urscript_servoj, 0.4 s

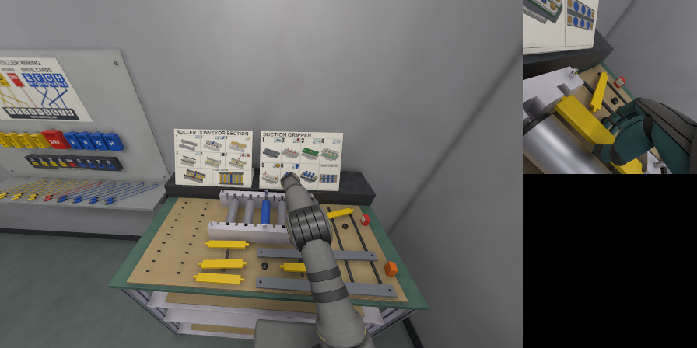R joints -23 51 -22 69 -21 69 107, 575 -23 90, 0 0 -100, -1 -100 0, 25, tips 13 21 104, 18 58 106, 3 59 105. Torso joints 578. Base. Camera 27 164 715, 80 5 -60, 6 -100 0
servoj([-0.3974, 0.8937, -0.3921, 1.2053, -0.3604, 1.1974, 1.8594])
rq_move(176)
set_thumb([0.013, 0.021, 0.104])
set_index([0.018, 0.058, 0.106])
set_middle([0.003, 0.059, 0.105])
set_torso([0.578])
set_base([0.000, 0.000, 0.0000])

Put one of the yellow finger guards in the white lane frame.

servoj([-0.4026, 0.8762, -0.3938, 1.2094, -0.3633, 1.2083, 1.8517])
rq_move(169)
set_thumb([0.013, 0.020, 0.104])
set_index([0.018, 0.059, 0.106])
set_middle([0.003, 0.060, 0.105])
